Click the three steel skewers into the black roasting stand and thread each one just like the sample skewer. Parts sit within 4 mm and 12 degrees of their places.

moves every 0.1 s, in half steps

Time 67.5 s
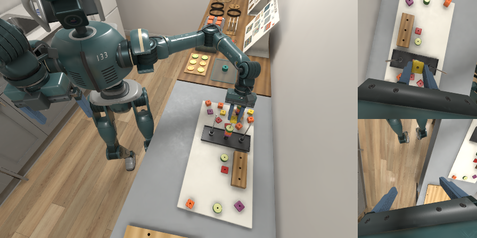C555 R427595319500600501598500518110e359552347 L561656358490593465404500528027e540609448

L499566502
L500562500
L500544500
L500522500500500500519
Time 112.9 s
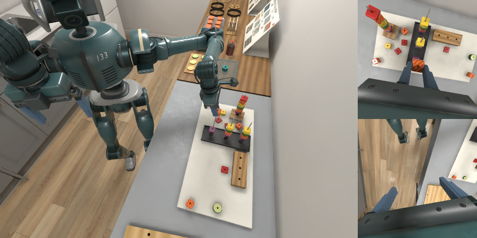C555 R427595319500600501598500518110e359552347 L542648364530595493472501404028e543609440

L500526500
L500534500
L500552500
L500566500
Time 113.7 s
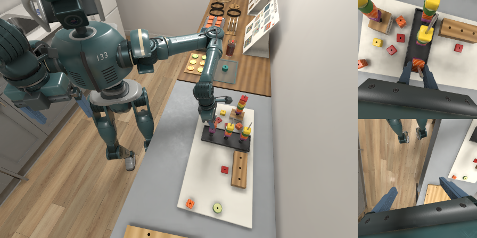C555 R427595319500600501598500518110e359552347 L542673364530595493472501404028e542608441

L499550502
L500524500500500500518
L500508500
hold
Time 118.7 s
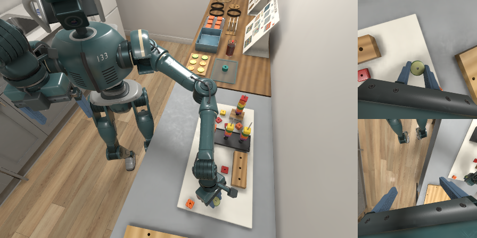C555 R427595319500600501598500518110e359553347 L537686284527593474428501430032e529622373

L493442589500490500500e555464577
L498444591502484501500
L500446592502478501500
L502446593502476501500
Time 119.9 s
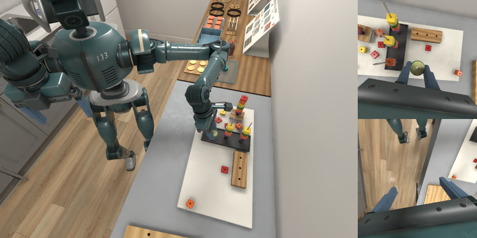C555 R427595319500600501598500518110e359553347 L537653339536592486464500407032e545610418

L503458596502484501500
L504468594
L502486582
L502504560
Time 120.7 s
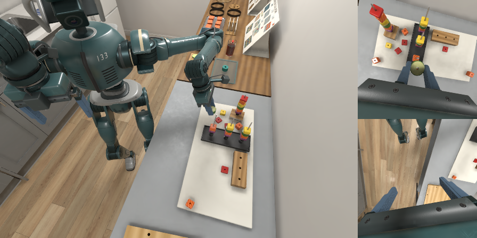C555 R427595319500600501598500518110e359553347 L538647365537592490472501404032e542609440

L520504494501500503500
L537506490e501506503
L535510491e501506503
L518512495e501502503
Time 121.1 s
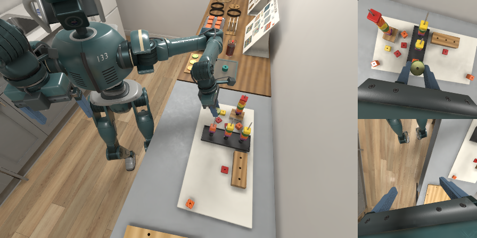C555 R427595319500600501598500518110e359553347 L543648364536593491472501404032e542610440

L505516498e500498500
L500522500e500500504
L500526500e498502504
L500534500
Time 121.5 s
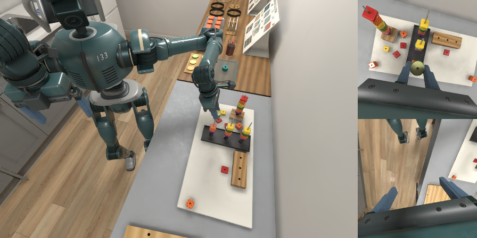C555 R427595319500600501598500518110e359553347 L544652363536593490472501404032e542610441

L500554500
L500574500
L500582500
L500578500
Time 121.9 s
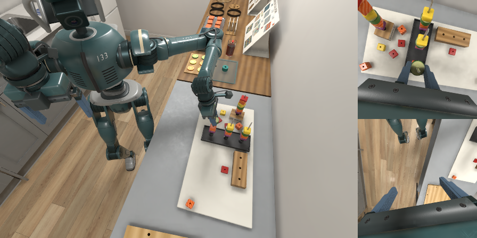C555 R427595319500600501598500518110e359553347 L544666363536593491472501404032e542610441

L499554502
L500528500500500500521
L500508500
hold
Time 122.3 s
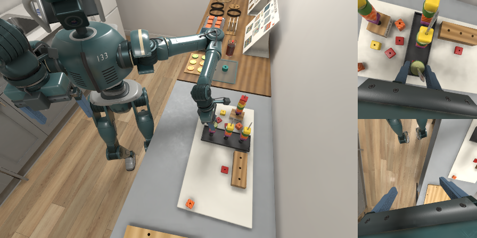C555 R427595319500600501598500518110e359553347 L544674363536593491472501404038e542610441

hold
hold
hold
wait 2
L480482506
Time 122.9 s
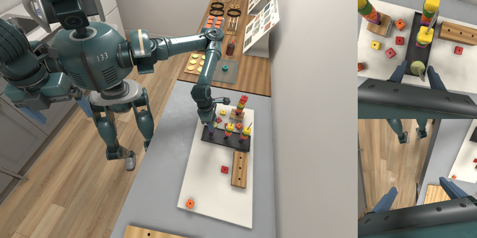C555 R427595319500600501598500518110e359553347 L544674363536593491472501404053e542610441

L461466513
L456458530
L467464544500502500500e487502543
L503490563e473502575
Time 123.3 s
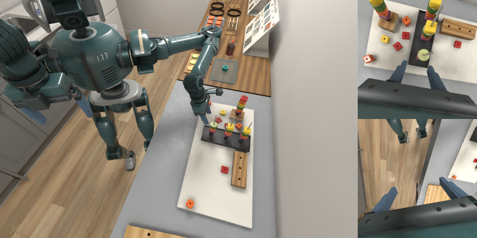C555 R427595319500600501598500518110e359553347 L536665371536593490471501404053e541609446

L537518574500504500488
L560536575
L568540572502504501500
L570544569
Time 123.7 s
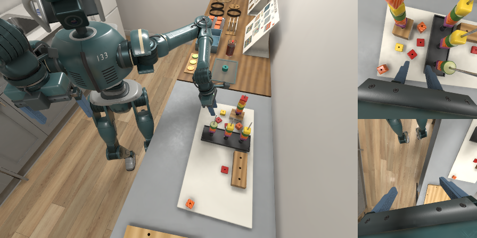C555 R427595319500600501598500518110e359553347 L546672384535593490469501405041e531607464

L571546567500502500500e457494557
L567548561498502499500
L562550552
L545546531500502500500
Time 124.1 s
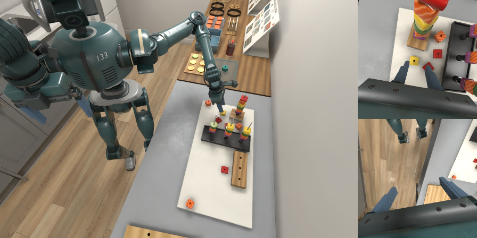C555 R427595319500600501598500518110e359553347 L561683398535593489468501405041e524606472

L527538512
L511522500
hold
hold
hold
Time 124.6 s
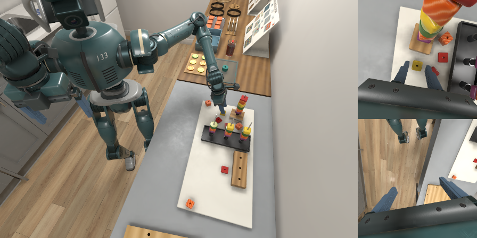C555 R427595319500600501598500518110e359553347 L564687399535593489467501406041e525606472

hold
L501520498
L501538498501500498500
L501540498
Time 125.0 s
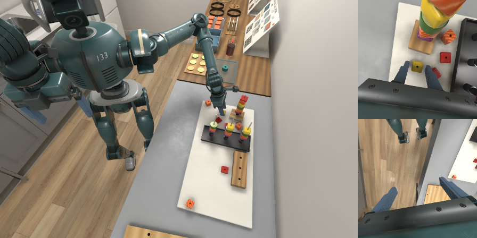C555 R427595319500600501598500518110e359553347 L564692398536593489467501406041e526607470

L501526498
L498512499
L498504499
hold
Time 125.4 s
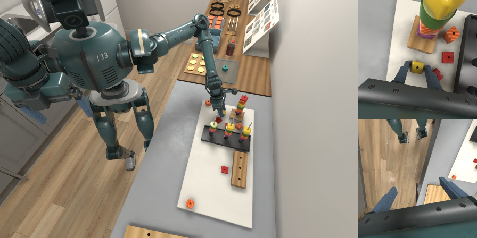C555 R427595319500600501598500518110e359553347 L564694398536593489467501406041e528607469

L500500500500500500483
hold
hold
hold
hold
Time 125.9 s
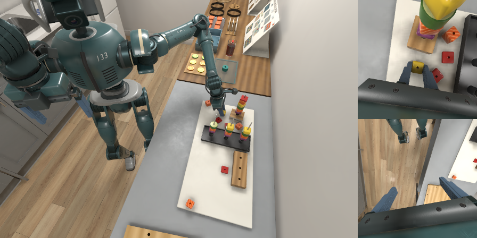C555 R427595319500600501598500518110e359553347 L564694398536593489467501406028e528608469

L502488501500500500496e493502510
L498474499e491500511
L487450494e485494518
L475430487e485490518
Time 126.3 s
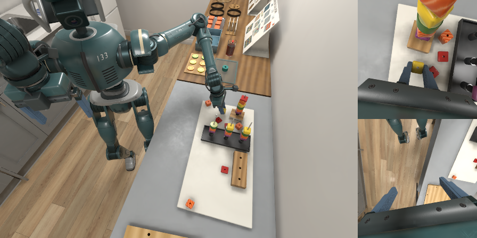C555 R427595319500600501598500518110e359553347 L563689398536593489467501406028e526607471

L467418472500498500500e495492506
L466416458e508498493
L466416449500498500500e519506478
L467416448500496500500e527508464
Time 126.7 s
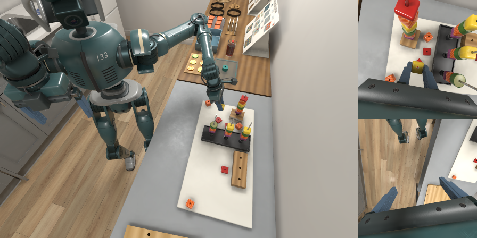C555 R427595319500600501598500518110e359552347 L556672390536593489468501405028e526607470

L466416445e534508454
L466418445500496500500e538506445
L464420444e540508435
L463424442
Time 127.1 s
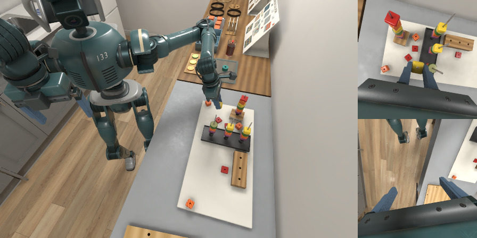C555 R427595319500600501598500518110e359552347 L548652377537592490471501404028e534608459

L462438439502498501500
L460456438
L466484449500498500500
L474506464
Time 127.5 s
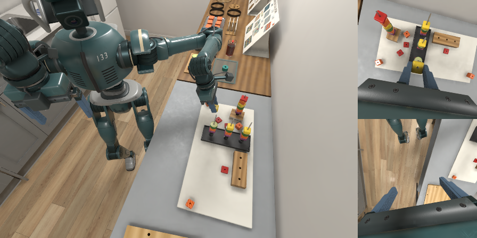C555 R427595318500600501598500518110e359553347 L540645366537593491472502404028e542609442

L488512483
hold
L500500500
hold
L503500499
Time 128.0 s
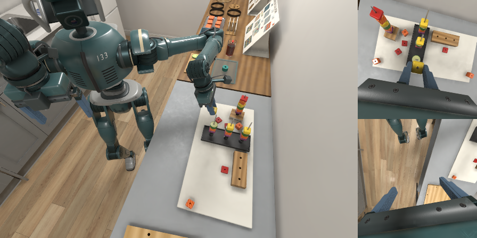C555 R427595319500600501598500518110e359553347 L539646364537593491472501404028e543609440

L515502496499500502500
L525504494
L522508495
L512512497
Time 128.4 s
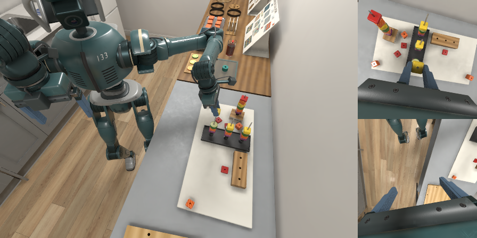C555 R427595319500600501598500518110e359553347 L543647364536593491472501404028e542609441

L503516499
L500520500
L500526500
L500532500
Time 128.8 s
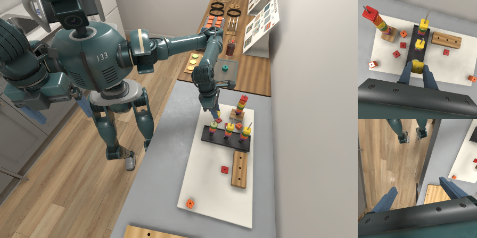C555 R427595319500600501598500518110e359553347 L544652363536593491472501404028e542609441

L500546500
L500558500
L500564500
L499560502
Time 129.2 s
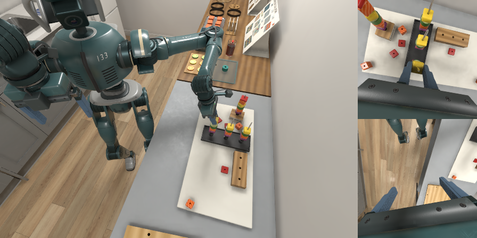C555 R427595319500600501598500518110e359553347 L544664363536593491472501404028e542608442

L497544501
L498522499498500499518
L500508500
L500502500
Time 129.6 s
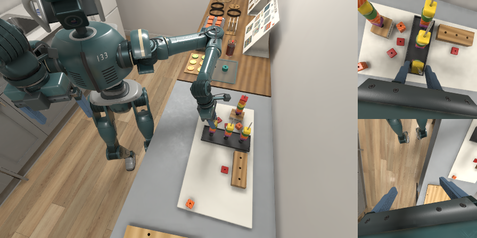C555 R427595319500600501598500518110e359553347 L543669364536593490472500404045e542608441

L500500500
hold
hold
L500476500502510505500
L500450500504520511500
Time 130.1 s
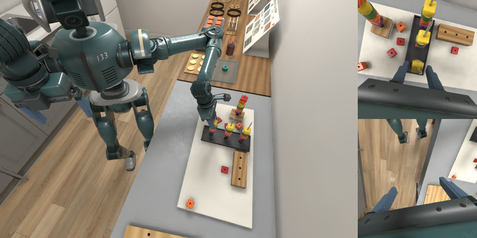C555 R427595319500600501598500518110e359553347 L543668363536593490472501404046e542608442

L502432501505526513500e496508518
L502430501507530514500e496508509
L510432502509532515500
L520442505509532515500
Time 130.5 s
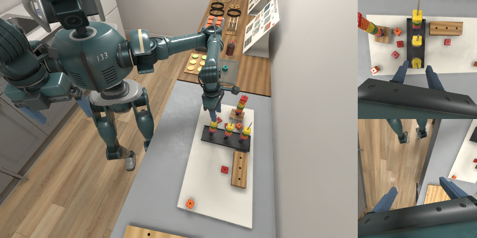C555 R427595319500600501598500518110e359553347 L544653364523597488451501413046e541609444

L537470510509532515500
L550500516511532514495
L556522517511532514500
L556534517512532512500
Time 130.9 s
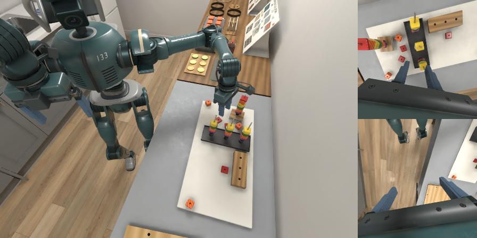C555 R427595319500600501598500518110e359553347 L553651366509599492432500426041e541608445

L556544517513532510500
L556550517513532510500
L560558518510526507500
L565566521507518503500
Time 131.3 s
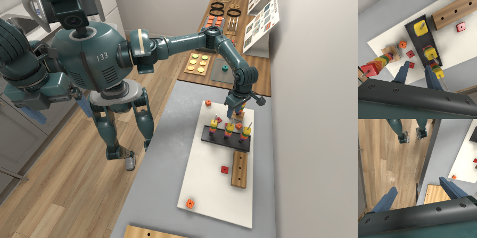C555 R427595319500600501598500518110e359553347 L564659370501600498419500441041e542608442

L567572521
L565578521
L553582515500500500500
L539584511
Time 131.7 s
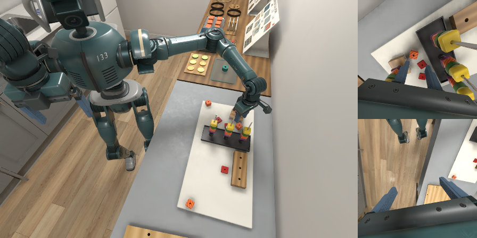C555 R427595319500600501598500518110e359553347 L578677374499600501416500446041e543609439

L520568505
L507548503
L500524500
hold
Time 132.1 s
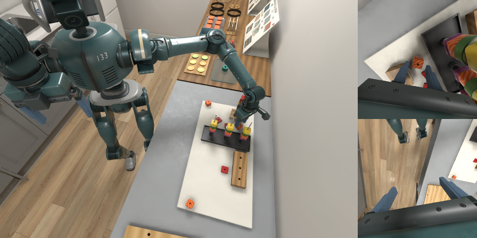C555 R427595319500600501598500518110e359553347 L581688375499600501416500446041e544610436

hold
L500500500
L500502500
L500516500
L500530500499498497500
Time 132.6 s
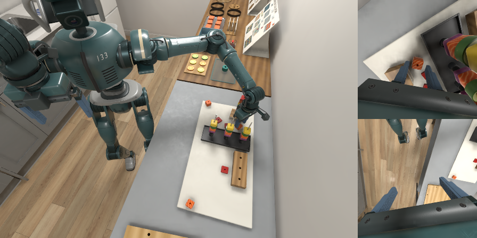C555 R427595319500600501598500518110e359553347 L581689375499600501416500446041e544610436

L500532500
L500524500
L500512500
hold
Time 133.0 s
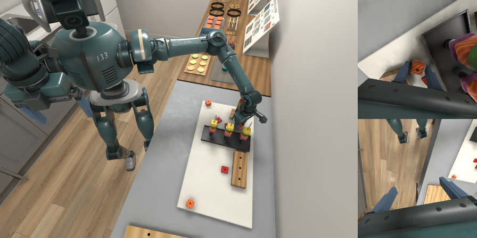C555 R427595319500600501598500518110e359553347 L580694375500600501416501445041e544610434

hold
L499500502500500500484
hold
L500500500
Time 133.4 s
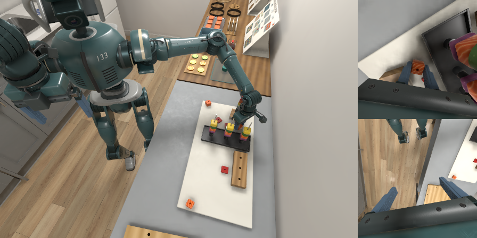C555 R427595319500600501598500518110e359553347 L580694375500600501416501445028e544610434

hold
L500498500
L500488500
L500472500500500500496
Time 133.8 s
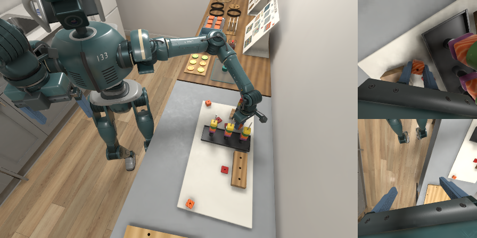C555 R427595319500600501598500518110e359553347 L580693375500600501416501445028e544610435

L496444498
L490418498e497496525
L475402493e496500529
L459400488500498500500
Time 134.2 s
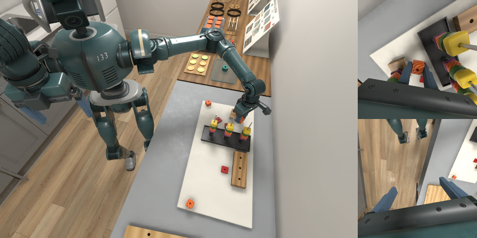C555 R427595319500600501598500518110e359553347 L577675374501600500416501445028e543609440

L448406488502492501500
L445414486502484501500
L447424487501472503500
L451434487499464502500
